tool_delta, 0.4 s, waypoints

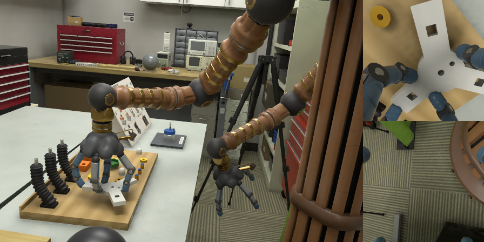R 289 691 1278, 43 85 30, -66 52 -54, 195, tips 0 -110 179, 109 0 179, 0 109 179, -109 0 179. L -217 497 931, 0 100 0, 100 0 -8, 119, tips 0 75 179, 24 0 177, 0 -64 178, -25 0 177. Base. Camera 1311, 2 28 96, 100 -7 0

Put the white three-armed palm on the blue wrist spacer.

R500500500i500500500m500500500r500500500 L649525458500500501485t500478497i476500486m500530492r524500486 B500500500
